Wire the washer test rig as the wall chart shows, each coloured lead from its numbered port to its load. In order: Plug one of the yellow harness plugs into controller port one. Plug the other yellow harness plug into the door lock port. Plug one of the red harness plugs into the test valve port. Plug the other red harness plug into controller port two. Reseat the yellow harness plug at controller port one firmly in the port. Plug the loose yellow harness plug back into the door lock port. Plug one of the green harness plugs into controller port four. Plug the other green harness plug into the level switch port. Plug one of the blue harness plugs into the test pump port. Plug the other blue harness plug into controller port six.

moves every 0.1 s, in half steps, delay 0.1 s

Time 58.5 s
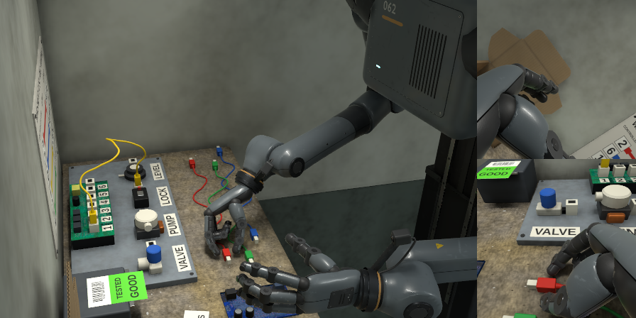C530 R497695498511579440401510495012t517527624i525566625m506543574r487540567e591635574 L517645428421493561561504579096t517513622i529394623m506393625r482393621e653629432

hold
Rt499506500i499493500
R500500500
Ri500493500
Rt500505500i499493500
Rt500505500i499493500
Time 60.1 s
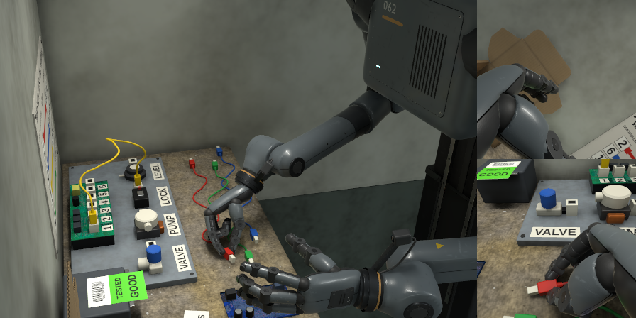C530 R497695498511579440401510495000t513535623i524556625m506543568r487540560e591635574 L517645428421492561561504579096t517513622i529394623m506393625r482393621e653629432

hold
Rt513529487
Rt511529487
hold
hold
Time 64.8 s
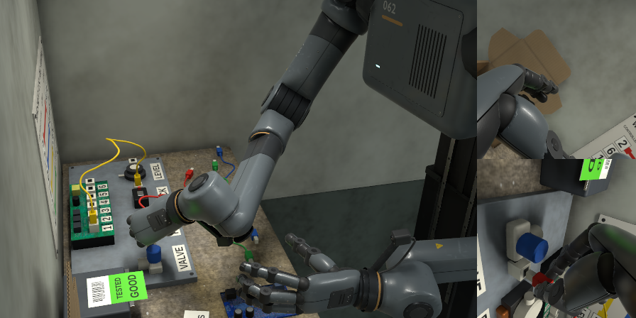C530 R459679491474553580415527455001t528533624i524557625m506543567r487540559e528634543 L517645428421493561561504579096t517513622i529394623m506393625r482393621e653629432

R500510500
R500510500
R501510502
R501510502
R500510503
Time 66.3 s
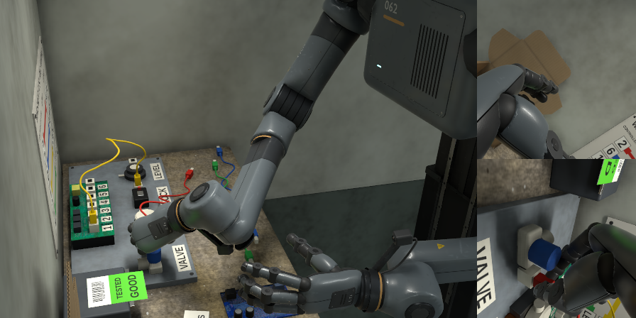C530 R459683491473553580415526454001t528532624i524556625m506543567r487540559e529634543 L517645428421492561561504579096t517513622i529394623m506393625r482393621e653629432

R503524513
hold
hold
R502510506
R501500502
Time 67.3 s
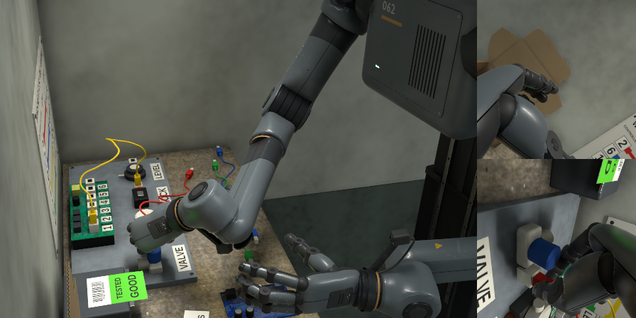C530 R459682491474554580415527454000t530533624i524556625m506543567r487540559e529634543 L517645428421493561561504579096t517513622i529394623m506393625r482393621e653629432

Rt500508498i499492497
Rt500499500i500501500
Rt500499500i500501500
Rt500498500i500501500
R500498500t500497500i500501500
Rt498494500i501505499m500500501r500500501
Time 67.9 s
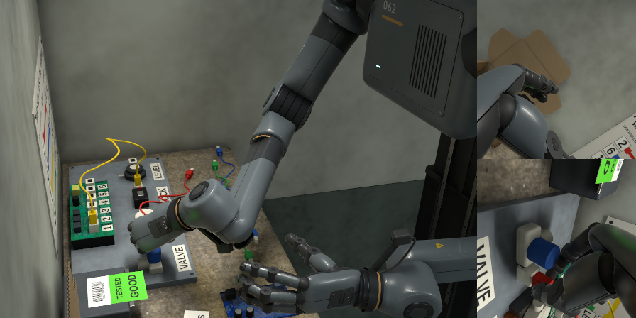C530 R459682491474553580415527454005t531530624i525560626m506543567r487540559e529634542 L517645428421492561561504579096t517513622i529394623m506393625r482393621e653629432

Rt493494500i501508499m500500504r500500504
Rt490497500i501507500m500500506r500500505
Rt490500500i500503500m500500506r500500505
Rt493501500r500500504
Rt496501500
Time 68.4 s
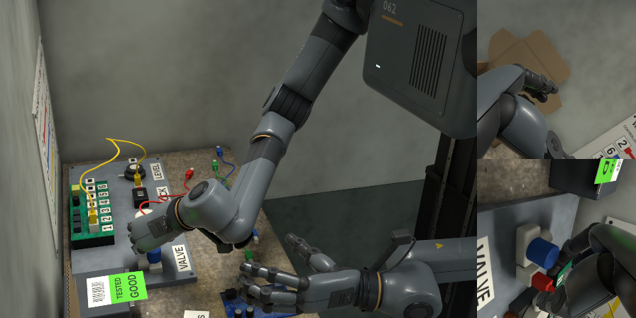C530 R459682491474553580415527454012t519526624i525566625m506543574r487540565e529634542 L517645428421492561561504579096t517513622i529394623m506393625r482393621e653629432

R502498499
R504486489t499500500
R505470481498502501500
R504444486498508504500
R506426501498512507500e488494502
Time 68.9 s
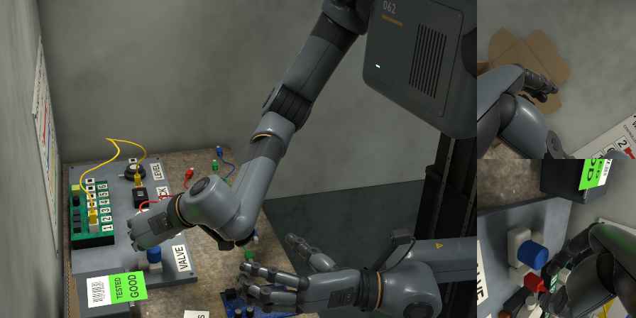C530 R460675488475554581414525456012t517526624i525566625m506543574r487540567e528633541 L517645428421492561561504579096t517513622i529394623m506393625r482393621e653629432

R512428528495518509500m500500501
R519438556494524512500
R528462580496526514500
R533484593494526515500
R533500599494526515500e559524558
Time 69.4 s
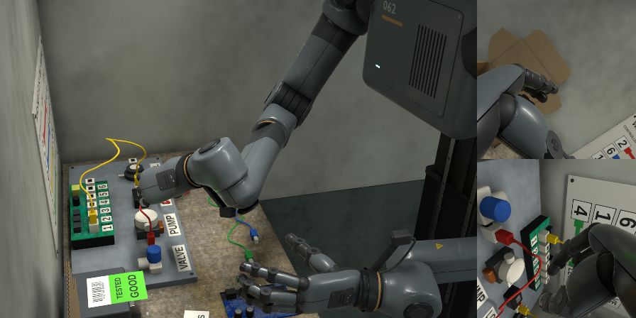C530 R466661504485557581404512474012t517526624i525566625m506543575r487540567e532636553 L517645428421492561561504579096t517513622i529394623m506393625r482393621e653629432

R527508601496528514500e581528540
R521516603496528514500e589526531
R515522606496528514500e572514540
R509528605496526514500
R504530604494526515500
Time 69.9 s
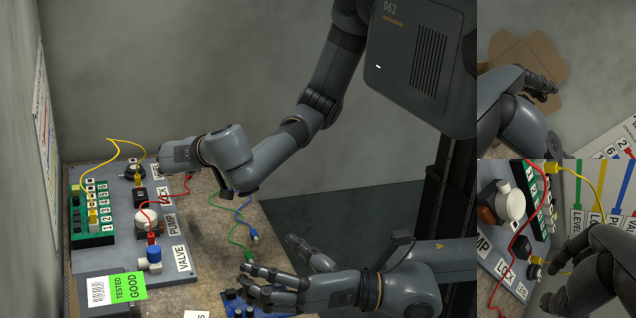C530 R471666533498561579400499499012t517526624i525566625m506543575r487540567e551640565 L517645428421492561561504579096t517513622i529394623m506393625r482393621e653629432

R501530604494526515500
R501530601496524514500
R502532598496524514500
R501532594493524513500
R500536587494522512500
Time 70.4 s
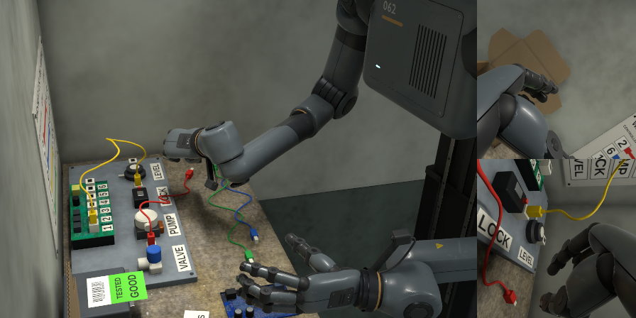C530 R471675560509567574404486524012t517526624i525566625m506543575r487540567e560638575 L517645428421492561561504579096t517513622i529394623m506393625r482393621e653629432

R501540576496520511500e515492522
R501542553497514510500
R501540530498510507500
R502524512
R501508502
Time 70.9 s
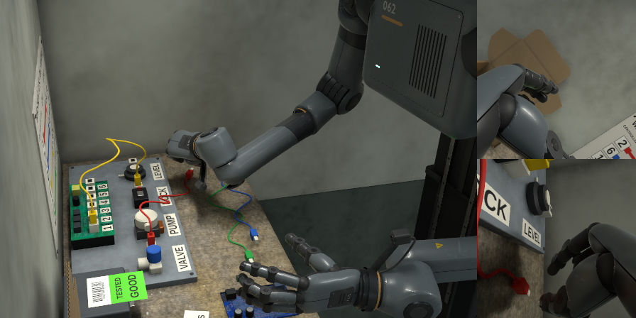C530 R471685573513570571409480536012t517526624i525566625m506543575r487540567e562638577 L517645428421493561561504579096t517513622i529394623m506393625r482393621e653629432

hold
hold
R500514500
R498528501
R500530503
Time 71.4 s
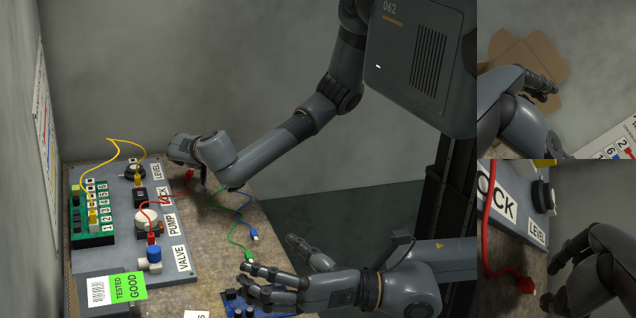C530 R471688573513570571409480536012t517526624i525566625m506543575r487540567e562638577 L517645428421493561561504579096t517513622i529394623m506393625r482393621e653629432

R500530503
R500526503
R500520503500500500500
R501510502
hold
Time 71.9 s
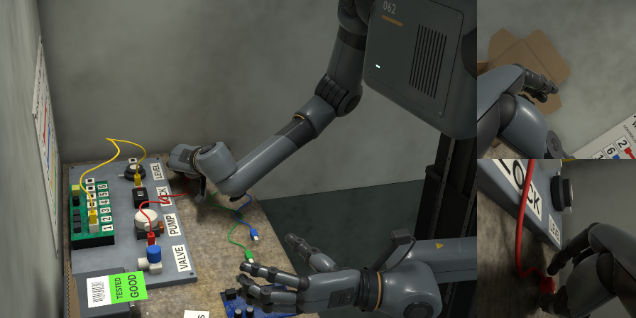C530 R471694574513569571409480536012t517526624i525566625m506543575r487540567e561638575 L517645428421493561561504579096t517513622i529394623m506393625r482393621e653629432

R501500502
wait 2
R500500500
Rt499506500i499496500
hold
Ri500496500
Rt500506500i499496500
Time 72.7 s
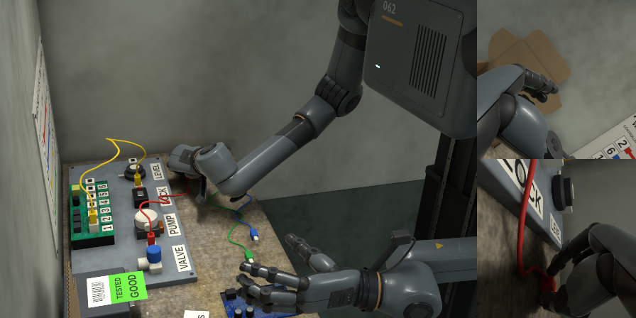C530 R471694574513569571409480536006t517531624i525563625m506543575r487540567e561638576 L517645428421493561561504579096t517513622i529394623m506393625r482393621e653629432

Rt500505500i499496500
Rt500506500i499495500
Rt501506498i500495498
Rt503517494i499484494m500500497r500501498
Rt504526488i498475487r500500497
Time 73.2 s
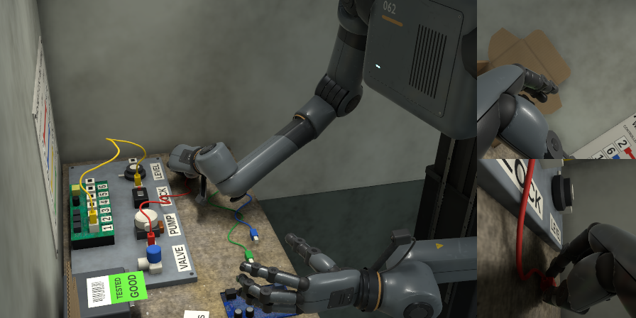C530 R471694574513570571409480536000t516535624i525560625m506543575r487540567e561638576 L517645428421492561561504579096t517513622i529394623m506393625r482393621e653629432

Rt505529486i498472485m500500497
Rt506528487i498471485m500500497r500500497
Rm500500497r500500497
Rm500500497
Rt511527488m500500497r500500497
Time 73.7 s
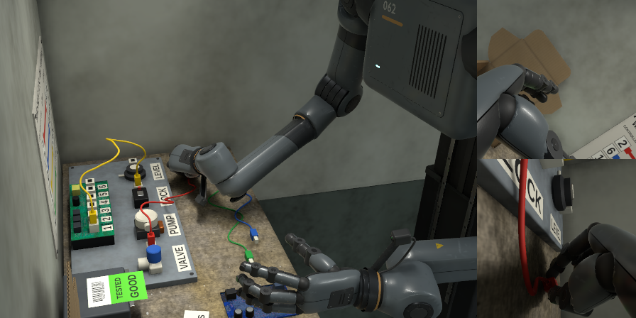C530 R471694574513570571409480536000t511538622i524558624m506543570r487540562e561638576 L517645428421493561561504579096t517513622i529394623m506393625r482393621e653629432

hold
Rt516527488m500500498
Rr500500499
hold
Rt513528487
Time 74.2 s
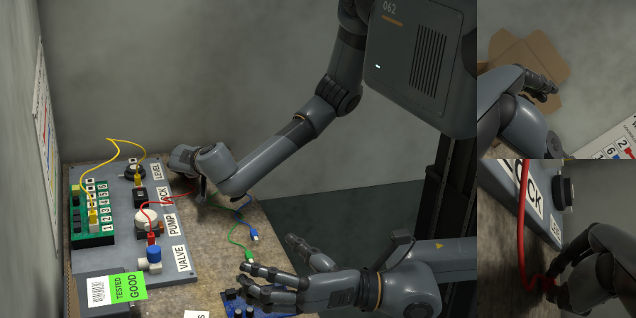C530 R471694574513569571409480536000t517536623i525559624m506543567r487540559e561638576 L517645428421492561561504579096t517513622i529394623m506393625r482393621e653629432

hold
Rt509529486
hold
hold
hold
hold
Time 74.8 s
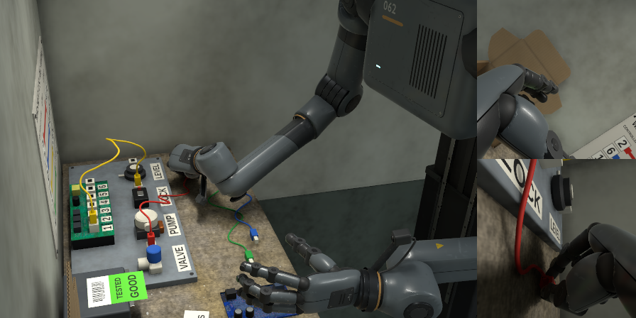C530 R471694574513569571409480536000t520536624i525559625m506543567r487540559e561638576 L517645428421492561561504579096t517513622i529394623m506393625r482393621e653629432

R496478495492496499500
R491454489480492498500
R483440482472490500500
R479438476470488501500e509492518
R474442470467488501500e500494513
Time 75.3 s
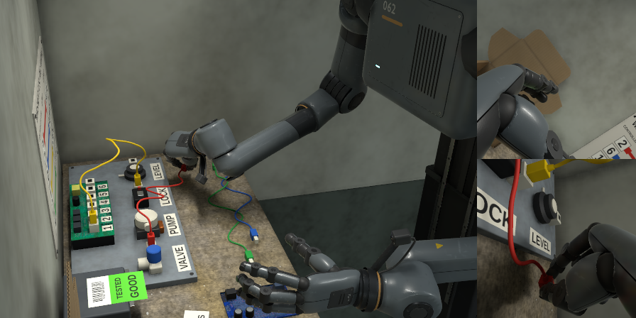C530 R468682570508582557406488532000t522535624i525559625m506543567r487540559e564637580 L517645428421492561561504579096t517513622i529394623m506393625r482393621e653629432

R470452465467488501500e494498505
R467458462467488501500
R465460459467486501500
R464464457467486501500
R462468456467488501500
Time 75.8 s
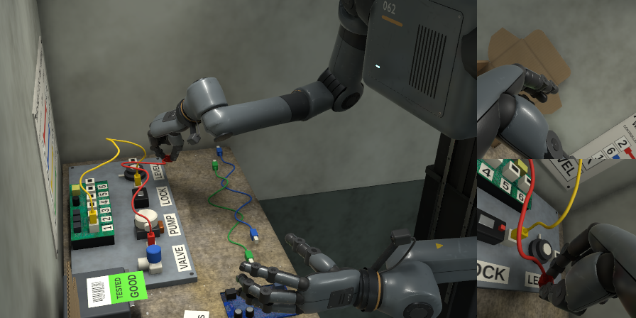C530 R459671558503596529402497522000t522535624i525559625m506543567r487540559e561637579 L517645428421492561561504579096t517513622i529394623m506393625r482393621e653629432

R462472456466488499500
R461476454466486499500
R460480453467486501500
R461484454467488501500
R461488454467488501500
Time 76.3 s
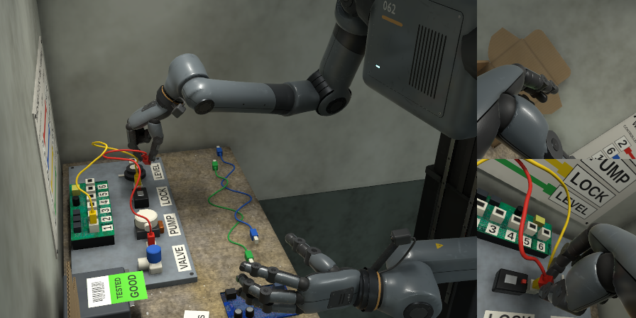C530 R448665544503600498400503509000t522535624i525559625m506543567r487540559e553638574 L517645428421493561561504579096t517513622i529394623m506393625r482393621e653629432

R460490453467488501500
R457494452467488501500
R456498451467486501500
R459500451467486501500
R459502451467488501500
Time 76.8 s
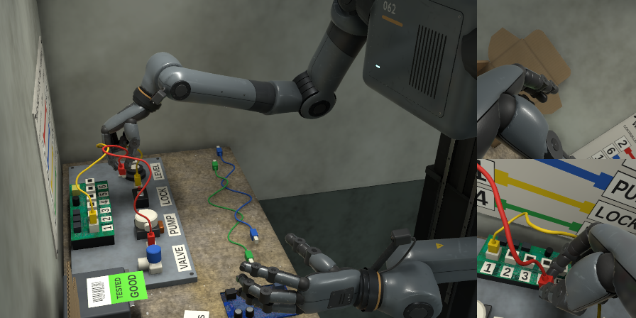C530 R437664529506595468400504495000t522535624i525559625m506543567r487540559e543637569 L517645428421493561561504579096t517513622i529394623m506393625r482393621e653629432

R459506451467488501500
R460510453466488502500
R461518454466488502500
R465526459469488499500
R477534475476490499500
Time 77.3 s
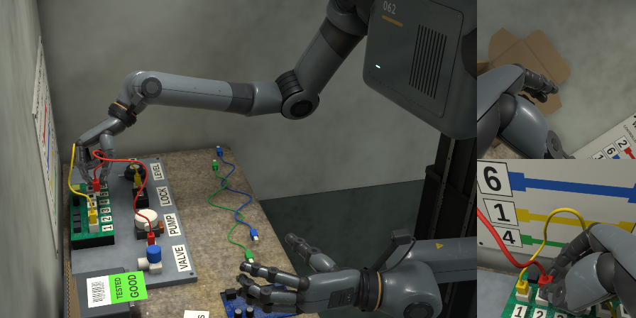C530 R426667515512580441402501482000t522535624i525559625m506543567r487540559e532635563 L517645428421493561561504579096t517513622i529394623m506393625r482393621e653629432

R490540490483494501500
R499526498
R501508502
hold
hold
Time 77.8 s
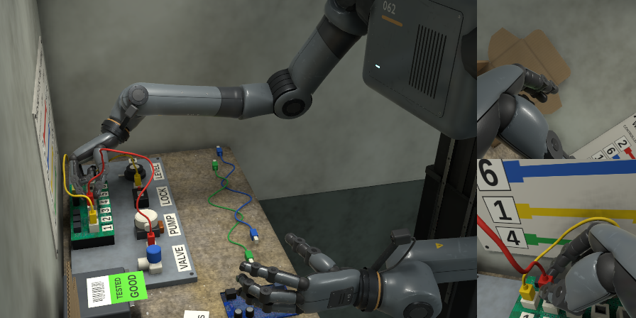C530 R425672513513575436402500479000t522535624i525559625m506543567r487540559e531634561 L517645428421492561561504579096t517513622i529394623m506393625r482393621e653629432

hold
R501504502500496503500
R502508503501492507500
R500510503501494504500
R500512500
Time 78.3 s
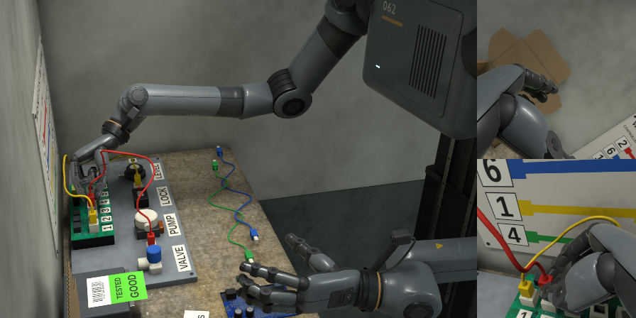C530 R425674514514576436403497476000t522535624i525559625m506543567r487540559e530634562 L517645428421493561561504579096t517513622i529394623m506393625r482393621e653629432

R500512500
R500512500
R500510500
R502508499
R502510499
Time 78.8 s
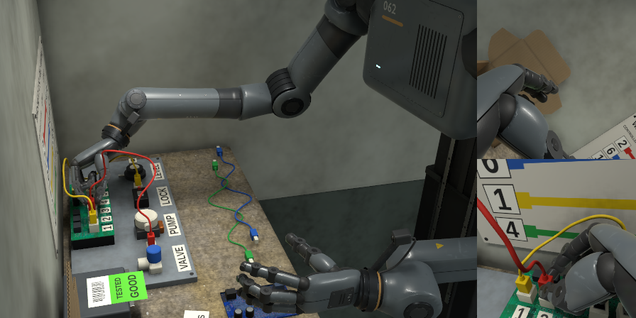C530 R425676514514576436403497476000t523535624i525559625m506543567r487540559e530633561 L517645428421492561561504579096t517513622i529394623m506393625r482393621e653629432

R500512500
hold
R502508499
hold
hold
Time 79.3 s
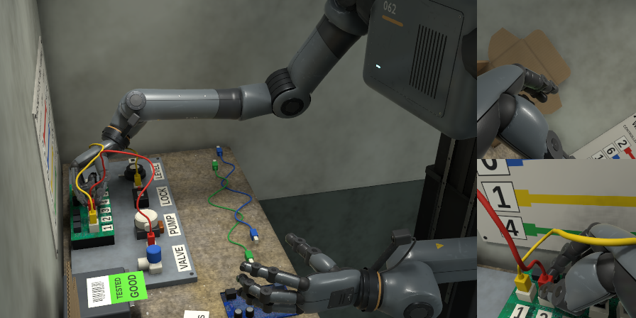C530 R425677514514576436403497475000t523535624i525559625m506543567r487540559e530633561 L517645428421492561561504579096t517513622i529394623m506393625r482393621e653629432

hold
R502512499
R504518499
R506522498
R506528498
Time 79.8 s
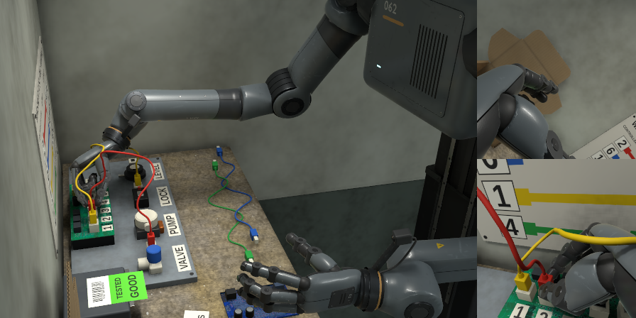C530 R425678514513575436403496476000t524536624i525559625m506543567r487540559e530633561 L517645428421492561561504579096t517513622i529394623m506393625r482393621e653629432

R507530499
R508532497
R508534497
R508528497
hold
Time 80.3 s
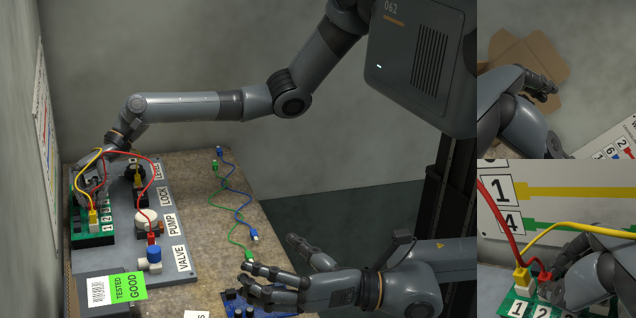C530 R425679514512575435403495476000t526537623i525561625m506543567r487540559e530634561 L517645428421492561561504579096t517513622i529394623m506393625r482393621e653629432

R506524495
R502512496
R498498497
R498494497
R498492497
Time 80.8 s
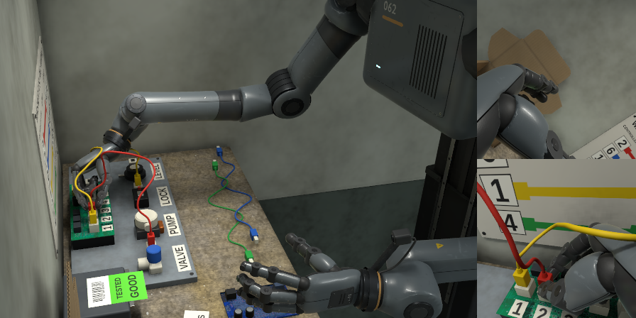C530 R425679514514576436403497475000t525537623i525560625m506543567r487540559e530634561 L517645428421493561561504579096t517513622i529394623m506393625r482393621e653629432

hold
hold
Rt503527487i498472486
Rt502514495i499486495
Rt500499500i500500501
Ri500501500
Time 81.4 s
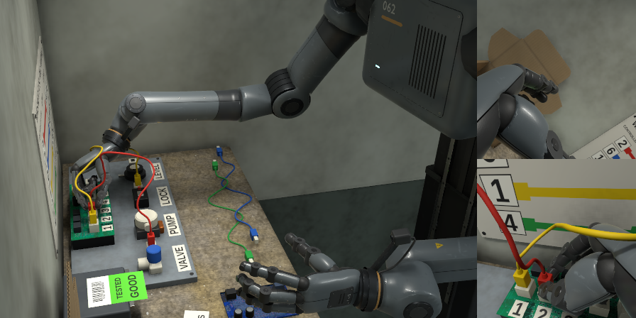C530 R425679514514576437403497475000t524535623i525561625m506543567r487540559e530633561 L517645428421493561561504579096t517513622i529394623m506393625r482393621e653629432

Rt500499500i500502500
Rt500499499i500502499
R500498500t501498500i501503500
Rt497493500i500505500m500500503r500500503
Rt494492500i500503500m500500506r500500505
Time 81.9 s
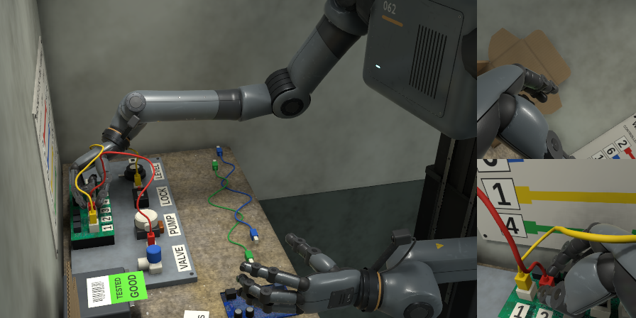C530 R425678514514576436403497475006t524531623i525565625m506543567r487540559e530633561 L517645428421493561561504579096t517513622i529394623m506393625r482393621e653629432

Rt494495500m500500506r500500506
Rt496498500m500500505r500500505
Rt498500500
hold
R499490506m500501501
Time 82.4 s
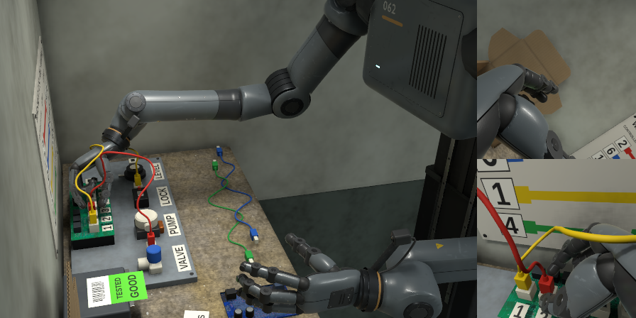C530 R425678514514576436403497475012t518526623i525566625m506543574r487540566e530633561 L517645428421492561561504579096t517513622i529394623m506393625r482393621e653629432

R498476514
R501454517507502502500
R507432515515504503500t499501500
R520432522524504504500
R537450537529506505500
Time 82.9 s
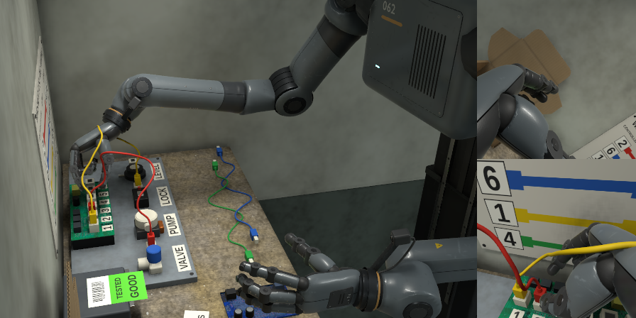C530 R427665519510583445403497478012t517527623i525566625m506544575r487540566e533634566 L517645428421492561561504579096t517513622i529394623m506393625r482393621e653629432

R550470547533508507500
R555482553533508507500
R556486558533508507500
R560490559533508507500
R561488564533508509500
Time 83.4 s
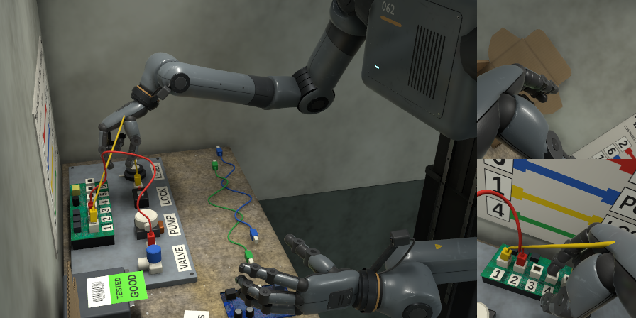C530 R441663533502597474401498485012t517527623i525566625m506544575r487540566e549636576 L516646427421493561561504579096t517513622i529394623m506393625r482393621e653629432

R562486568532508511500 L505496503
R564482571532508511500
R569482573531508514500 L511494507
R570482575528508516500
R574502567526506513500
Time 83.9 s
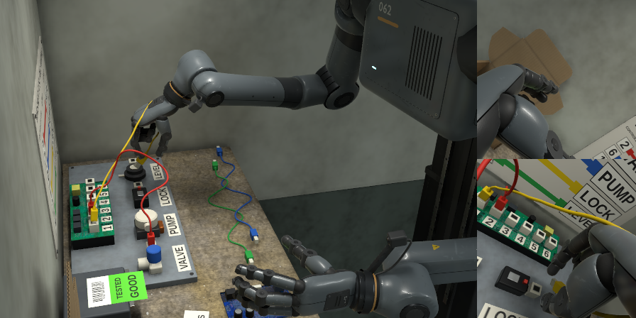C530 R457663552493599509400494492012t517527623i525566625m506544575r487540566e566635583 L516645428421492561561504579096t517513622i529394623m506393625r482393621e653629432

R561524554530506509500
R550530547533506507500 L496504495
R548532544533508507500 L497504492
R554532549533508507500 L502500496
R560532552533508507500
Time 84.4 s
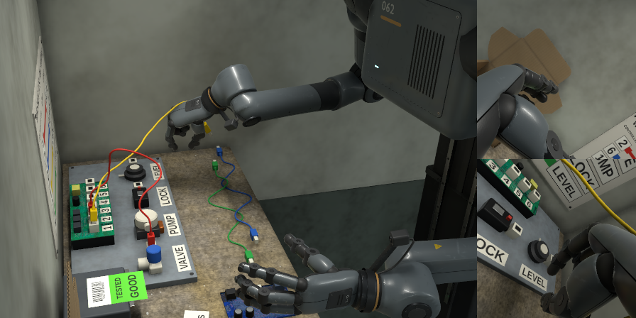C530 R472670568487591540401488496012t517527623i525566625m506544575r487540566e585632585 L517646427421493561561504579096t517513622i529394623m506393625r482393621e653629432

R559532555535508508500
R554538554535508508500e550480499 L500500503
R550544553533508507500e538482500
R540546540527508504500e525490496
R527546524518506503500 L498498501
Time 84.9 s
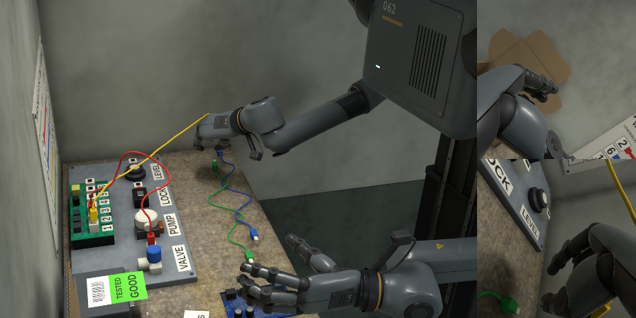C530 R486680582486574566402482499012t517527623i525566625m506544575r487540566e597627584 L517646428421493561561504579096t517513622i529394623m506393625r482393621e653629432

R514532512511502504500
R504514505504500502500 L500500500
hold
hold
hold
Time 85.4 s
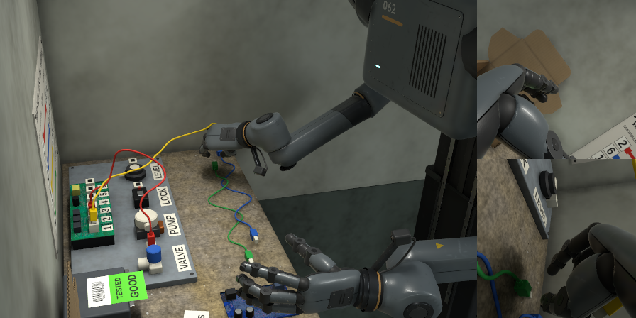C530 R488685584485570570402480499012t517527623i525566625m506544575r487540566e597627583 L517645428421493561561504579096t517513622i529394623m506393625r482393621e653629432

hold
hold
hold
hold
hold
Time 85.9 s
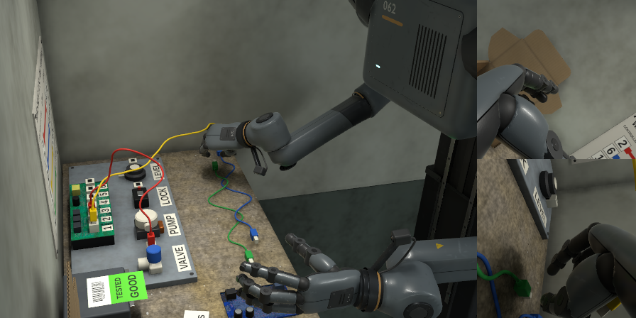C530 R488685584485570570402480499012t517527623i525566625m506544575r487540566e598627583 L517645428421493561561504579096t517513622i529394623m506393625r482393621e653629432

hold
hold
R495500491490502497500
R489502483481504492500
R485502478474506490500
